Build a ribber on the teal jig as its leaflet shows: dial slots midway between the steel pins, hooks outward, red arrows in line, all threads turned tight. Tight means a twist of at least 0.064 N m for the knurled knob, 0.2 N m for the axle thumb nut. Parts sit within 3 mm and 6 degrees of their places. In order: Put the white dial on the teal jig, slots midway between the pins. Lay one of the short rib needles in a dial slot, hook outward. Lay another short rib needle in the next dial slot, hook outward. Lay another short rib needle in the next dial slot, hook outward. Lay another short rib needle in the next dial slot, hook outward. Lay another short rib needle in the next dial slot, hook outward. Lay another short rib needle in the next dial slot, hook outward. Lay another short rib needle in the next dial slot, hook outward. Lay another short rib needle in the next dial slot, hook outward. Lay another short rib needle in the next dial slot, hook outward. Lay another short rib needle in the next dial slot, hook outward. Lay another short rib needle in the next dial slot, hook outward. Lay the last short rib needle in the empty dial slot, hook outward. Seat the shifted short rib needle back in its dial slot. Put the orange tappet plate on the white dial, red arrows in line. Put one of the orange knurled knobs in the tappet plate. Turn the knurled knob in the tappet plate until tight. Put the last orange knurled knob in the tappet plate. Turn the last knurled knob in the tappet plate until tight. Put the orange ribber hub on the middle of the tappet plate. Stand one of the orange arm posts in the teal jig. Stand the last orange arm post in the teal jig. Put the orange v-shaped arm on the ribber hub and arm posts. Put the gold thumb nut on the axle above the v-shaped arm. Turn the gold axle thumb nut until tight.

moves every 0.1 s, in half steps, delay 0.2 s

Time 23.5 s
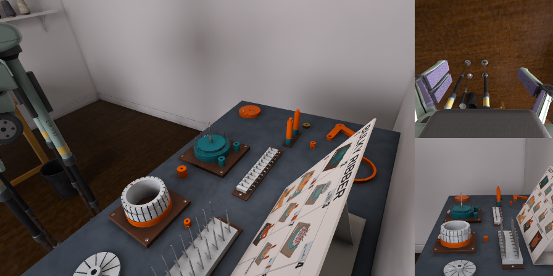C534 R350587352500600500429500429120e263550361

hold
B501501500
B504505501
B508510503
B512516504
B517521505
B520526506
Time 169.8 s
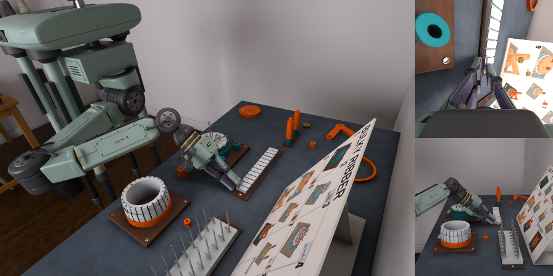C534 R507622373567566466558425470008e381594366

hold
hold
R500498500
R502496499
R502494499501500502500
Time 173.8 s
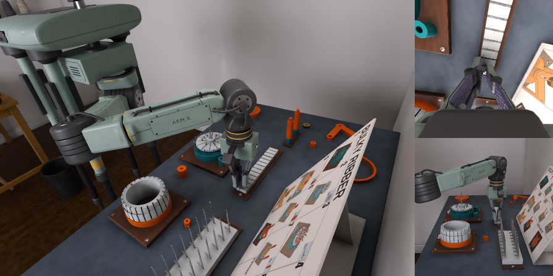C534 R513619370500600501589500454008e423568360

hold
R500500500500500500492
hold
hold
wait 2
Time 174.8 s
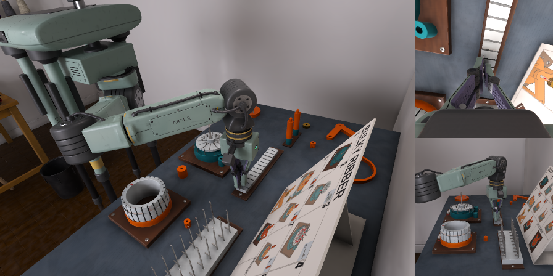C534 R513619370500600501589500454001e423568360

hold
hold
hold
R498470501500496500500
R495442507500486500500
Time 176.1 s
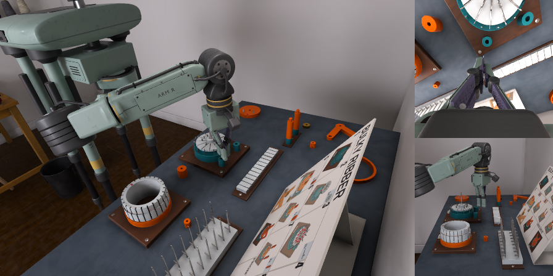C534 R501605387500600500582500558001e416562361

R456502561503392505500e489496501
R457504559503396505500e499508498
R460504560503398505500e510524493
R461504557500400504500e518532491
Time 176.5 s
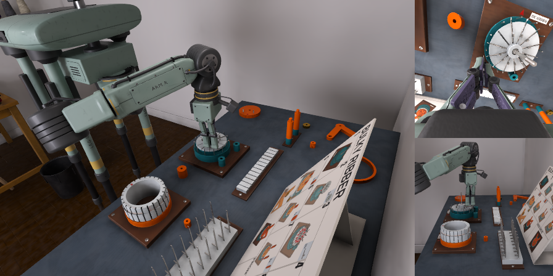C534 R492605400497600500519500598001e414561361

R471512541500426504500e516530492
R483522524502458504500e511526495
R494520510501482502500
R497510504
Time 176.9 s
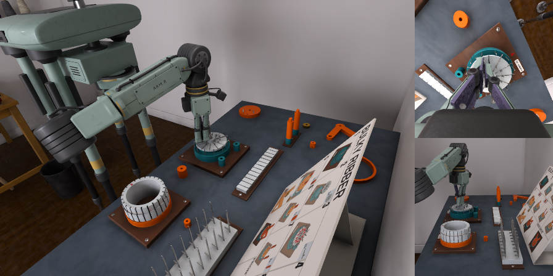C534 R486607409495600498466500594001e417567360

R501502502500500500500
hold
hold
hold
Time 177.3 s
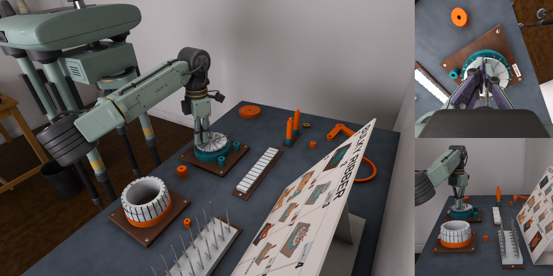C534 R485609410495600498463500593001e417568360

R497502504494498496500
R496504506486498494500
R495502509480498492500
R497502508481500494500
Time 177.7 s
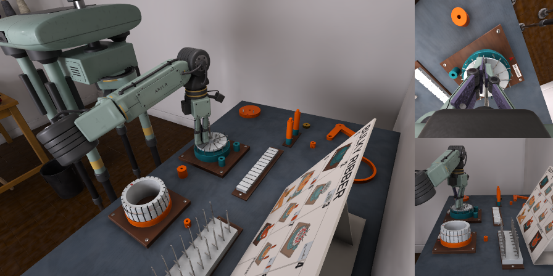C534 R485609410497600493462505593001e417567360

R498500505489500496500
R499500503
hold
R500500500500500500500
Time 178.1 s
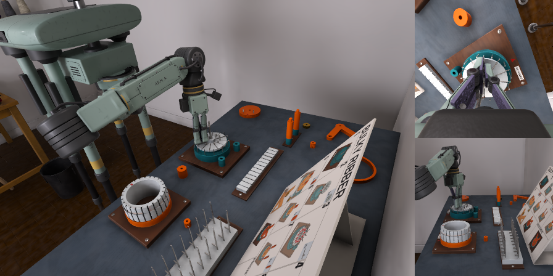C534 R485609411501599485463515592001e419564361

hold
hold
R500502500
R500504500
R500506500
hold
R500506500
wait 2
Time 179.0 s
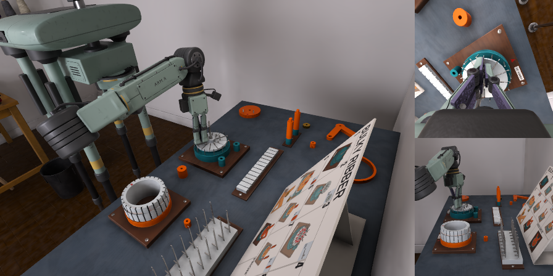C534 R485609411501599484463515592001e419564361

R500500500
R500496500
R502496495506500504500e496502500
R503496492514502506500e492512497
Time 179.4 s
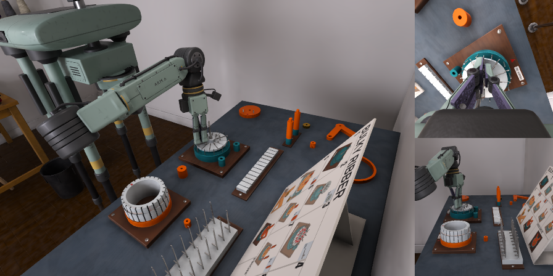C534 R485609411501599484463515592001e419564361

R505498491520502508500
R505500491518502509500
R502500495510500506500
hold
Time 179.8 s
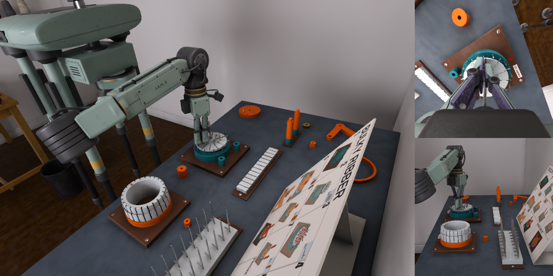C534 R485609410496600495463503593001e417566360

hold
hold
R500502504494500496500
R497504508486498494500
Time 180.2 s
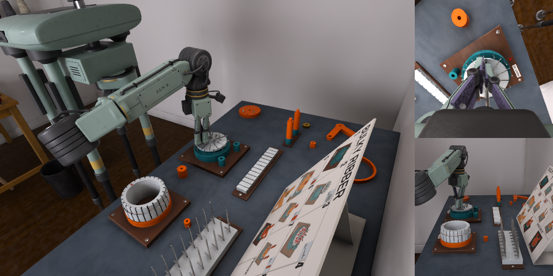C534 R485609410494600497463500593001e418568360

R495502509480498492500
R497502508481498494500e505468506
R498500505489500496500
R499500503
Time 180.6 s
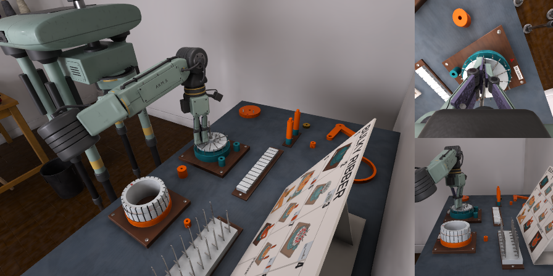C534 R485609411499599485462513592001e419563361

hold
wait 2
R500502500
hold
R500504500
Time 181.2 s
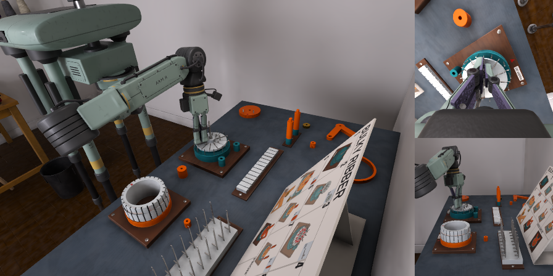C534 R485609412499599484463514592001e419562361

R500504500
hold
hold
hold
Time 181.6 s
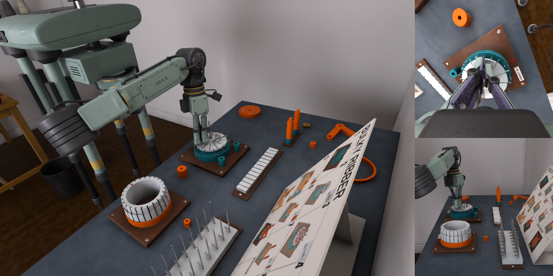C534 R485610412499599484463514592001e419563361

R500500500500500500510
hold
R500496500500500500506
R500490500
R500478500504500500500
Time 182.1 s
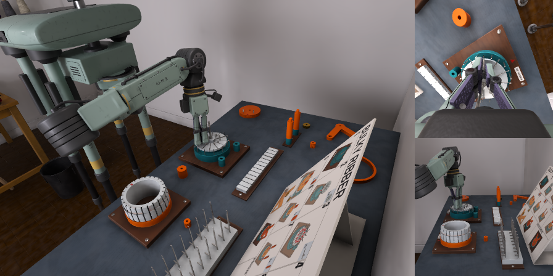C534 R485610412499599484463514592011e419563361

R500464500513498498500
R500456500520498499500
R501456502522500500500
R501466502518500500500e491506500
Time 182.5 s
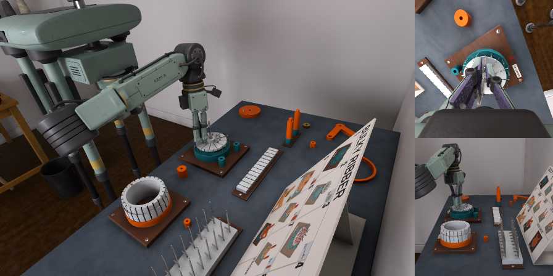C534 R485604412500599490462509592006e417564360

R500482500
hold
hold
hold
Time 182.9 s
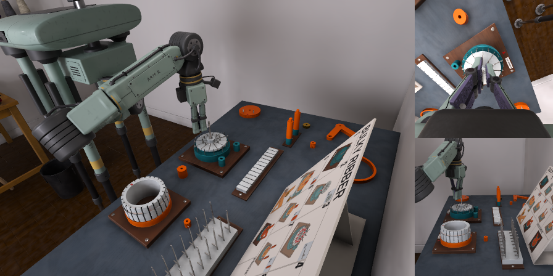C534 R485598412500600500462500592006e416565360

R488502508500528500503
R477502518500558500500e469464510
R476502527500582500500e462442518
R481502534500598500500e466428526
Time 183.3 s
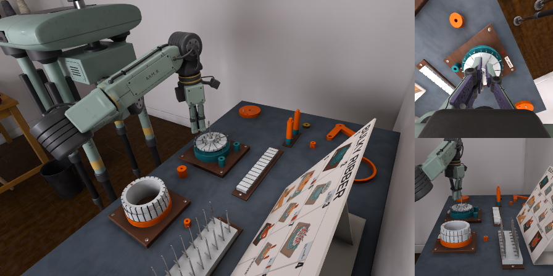C534 R482599413500600500481500598008e413562361

R497504539500608500500e487428528
R514504542500608500500e529468510
R526504541502608499500e559500498
R535504536502608499500e568510494
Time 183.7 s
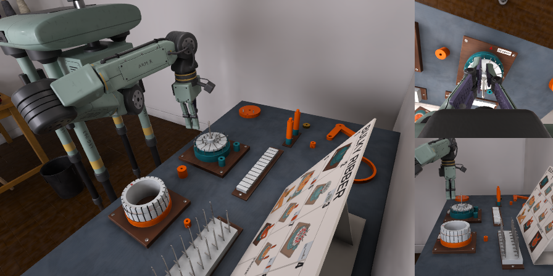C534 R481599421500600499553501585008e411549366

R543504528502610499500e559496502
R547504519500608500500e557498503
R549502509499610498500e553502503
R550504502499610498500e549510501
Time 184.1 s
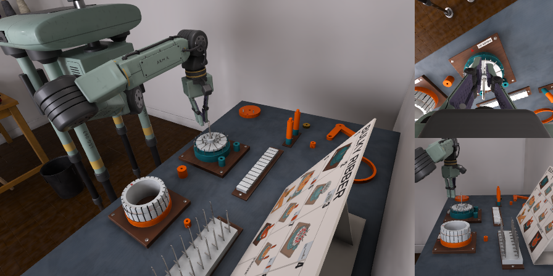C534 R490600427500600500597500524008e425549366

R549504492499608498500e538514499
R544506481500608500500e523506502
R528508471500608500500e501506497
R515514462499606498500e484506494
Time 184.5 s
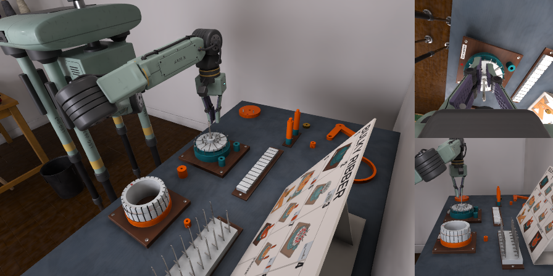C534 R500601426499600500585501448008e433551366

R503522465499582498500
R499526476499556498500
R498520487499530498500
R500510496
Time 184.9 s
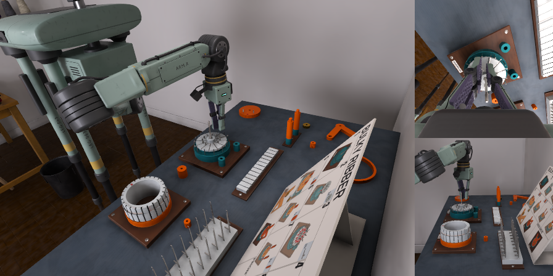C534 R502605419500600500540500408008e429551365

hold
hold
hold
R502504495500500500500
R505506488500502500500
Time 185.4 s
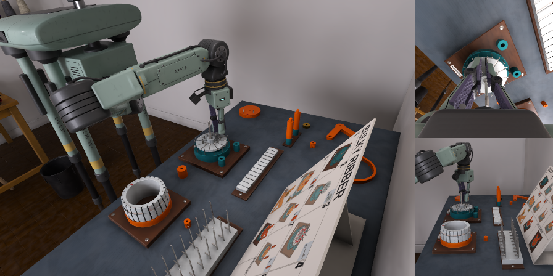C534 R502607419501600500535500406008e429552365

R504510489
R500512496
R500512500
R500508500
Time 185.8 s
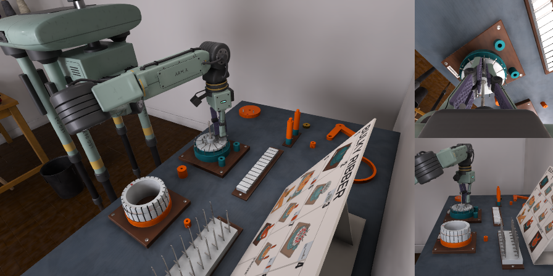C534 R502608417501600500534500406008e428553365

hold
hold
hold
hold
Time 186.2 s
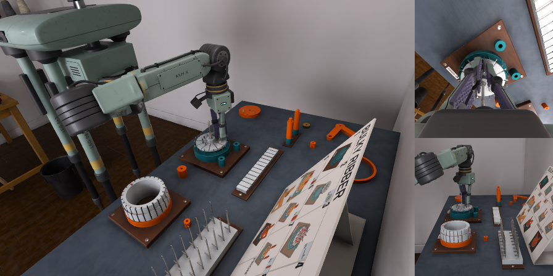C534 R502609417501600500534500406008e429553365

R499502498
hold
hold
hold
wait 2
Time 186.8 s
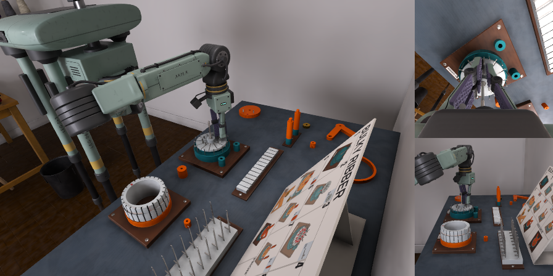C534 R502609417501600500534500406008e428553365

R500502500500500500492
hold
hold
hold
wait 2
